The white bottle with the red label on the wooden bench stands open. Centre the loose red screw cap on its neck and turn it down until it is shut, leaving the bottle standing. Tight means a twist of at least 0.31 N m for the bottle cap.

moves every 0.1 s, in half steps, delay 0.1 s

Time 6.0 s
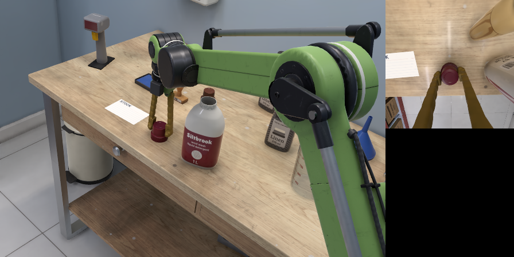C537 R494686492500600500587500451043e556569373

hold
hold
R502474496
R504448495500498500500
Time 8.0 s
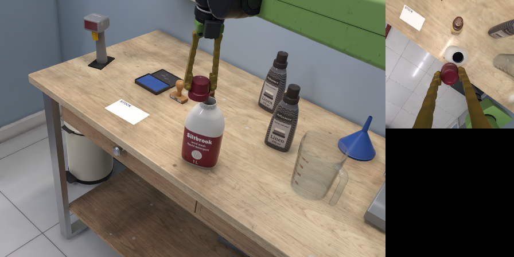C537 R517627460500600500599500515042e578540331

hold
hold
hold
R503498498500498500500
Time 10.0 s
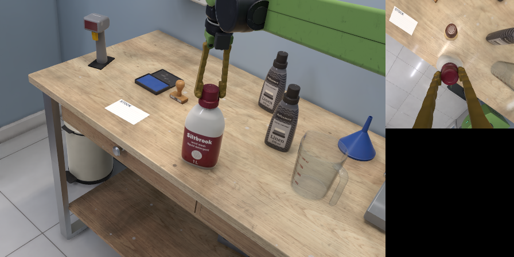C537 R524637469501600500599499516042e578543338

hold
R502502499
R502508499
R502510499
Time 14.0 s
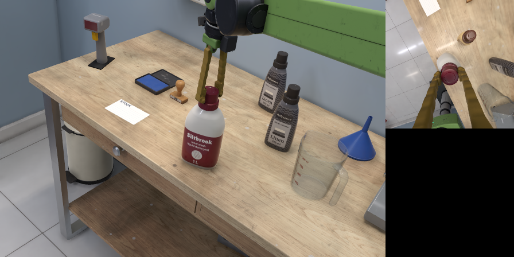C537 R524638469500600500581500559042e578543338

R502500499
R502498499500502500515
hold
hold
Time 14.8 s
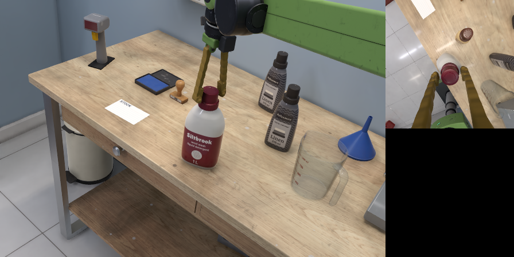C537 R524638469501600500583500555058e578543338

R502498499500460500500
R502498499501424502500
R503498498501408502500
R504498499500404500500
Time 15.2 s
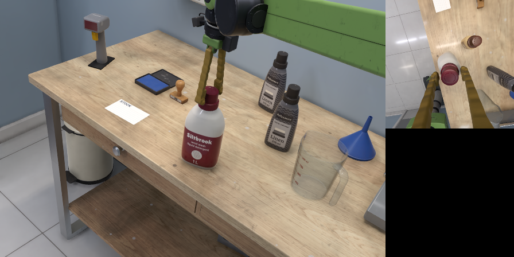C537 R523638469500600500556500583058e578543338

R503498501500422500500
R502498499500460500500
hold
hold
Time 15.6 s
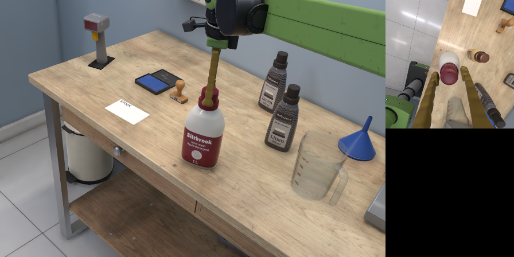C537 R524638469500600500515500599058e578543338

R502498499500500500460
R502496499500500500460
R502498499500500500460
R502498499500500500460
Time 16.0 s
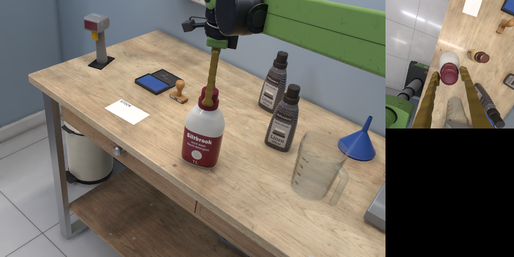C537 R524638469500600500515500599051e578543338

R502498499500500500460
R503498501500502500490
R503498501500502500490
R503498498500500500490
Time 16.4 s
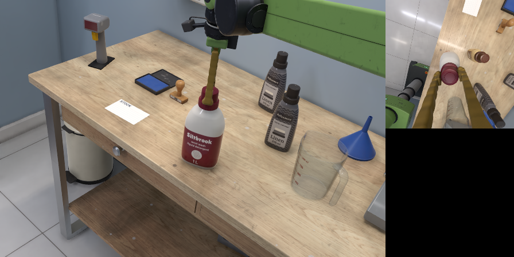C537 R524638469500600500515500599043e578543338

R503502498
R502510499
R503518501
R503526501
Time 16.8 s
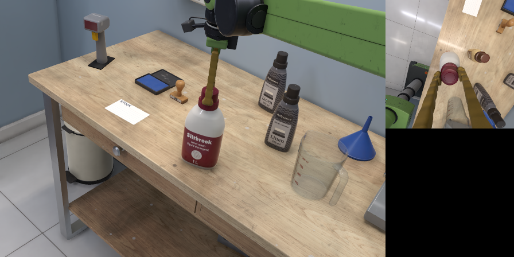C537 R523638469501600500515500599042e578543338

R503530501500508500500
R503532501498526501500
R503532501498542501500
R503532501498546501500
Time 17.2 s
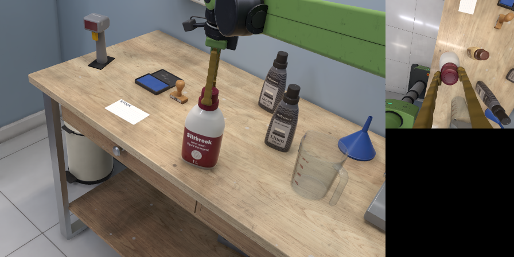C537 R523638469500600500527499596042e578543338

R503532501498546501500
R503532501498548501500
R503530501500550500500
R503530501500550500500
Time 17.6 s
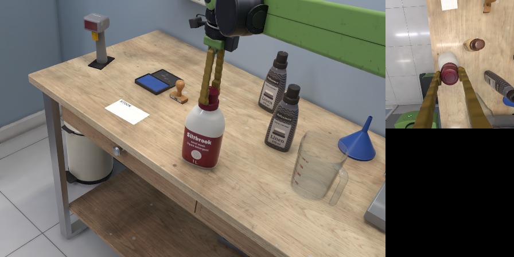C537 R524638469501600500556500583042e578543338

R500530500498542501500
hold
R499530503500510500500
hold
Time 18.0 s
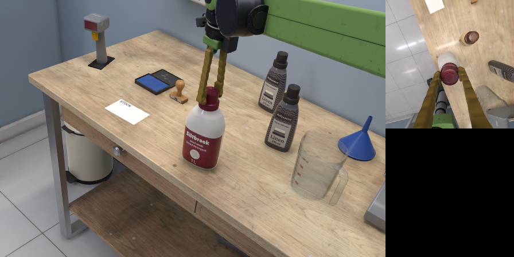C537 R524639469500600500572500569042e578543338

hold
R499522503
R499514503
R501508502
R501504502
R501502502
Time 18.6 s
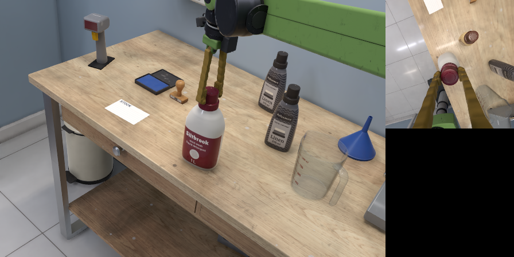C537 R524639469500600500574500568042e578543338

R501500502501500502517
hold
hold
hold
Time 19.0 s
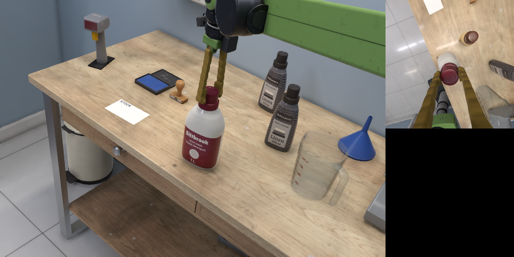C537 R524639469500600500574500568042e578543338

hold
hold
R502494499500500500537
R502478499
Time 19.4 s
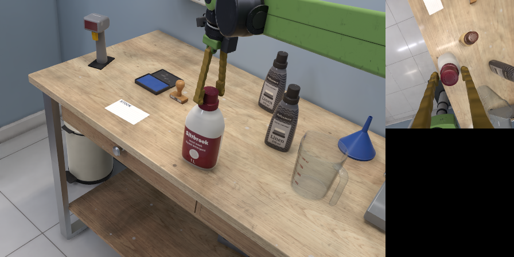C537 R524639469500600500574500568060e578543338

R503460498
R503436498
R503418498
R502412499
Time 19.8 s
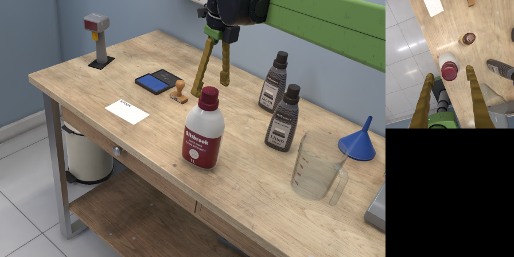C537 R524631469500600500574500568089e578542337

R502418499
R502436499
R503454498
R503476498
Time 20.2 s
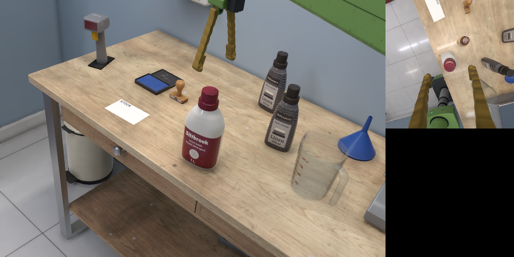C537 R524614469500600500574500568096e579542335

R502492499
hold
hold
hold
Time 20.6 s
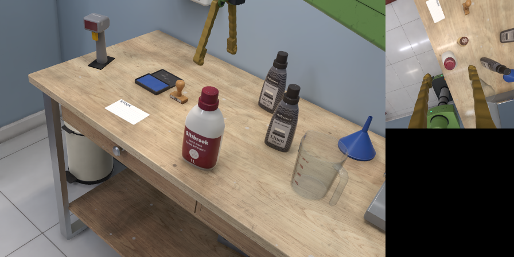C537 R524611469500600500574500568096e579542335

hold
hold
hold
hold
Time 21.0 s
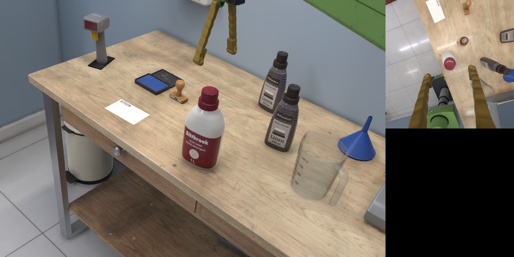C537 R524611469500600500574500568096e579542335

hold
hold
hold
hold
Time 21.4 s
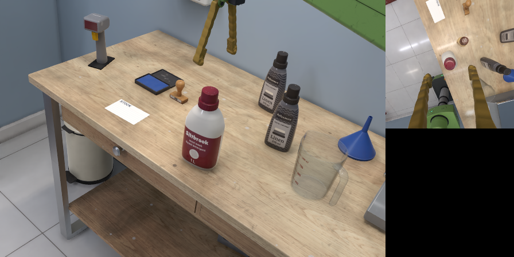C537 R524611469500600500574500568096e579542335

done
